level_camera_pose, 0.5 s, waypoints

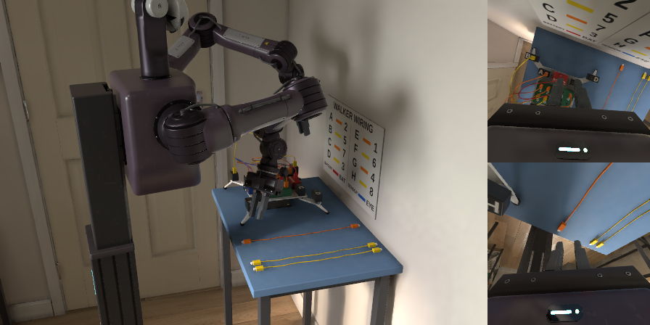R 27 695 1258, -26 90 -35, 79 -1 -61, 19. L 199 523 1529, 24 96 12, 46 -1 -89, 19. Base. Camera 789, -1 38 92, 100 2 0
R507674564474590465579499439019 L550631632524596512546499411019 B500500500

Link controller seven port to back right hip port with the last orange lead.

R505680564444575464554499416022
